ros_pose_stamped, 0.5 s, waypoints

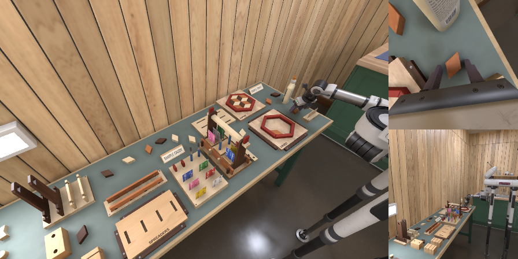R 632 -322 23, 32 -12 -94, -35 -94 0, 54. Base. Camera 243 703 809, 58 -38 -72, -58 -82 -4
pose: {position: {x: 0.6316, y: -0.3222, z: 0.0230}, orientation: {x: 0.969, y: -0.176, z: 0.170, w: 0.032}}
gripper: {position: 0.0537}
base: {forward: 0.0000, left: 0.0000, turn_left: 0.000}

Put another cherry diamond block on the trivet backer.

pose: {position: {x: 0.6317, y: -0.3220, z: 0.0228}, orientation: {x: 0.969, y: -0.177, z: 0.170, w: 0.032}}
gripper: {position: 0.0257}
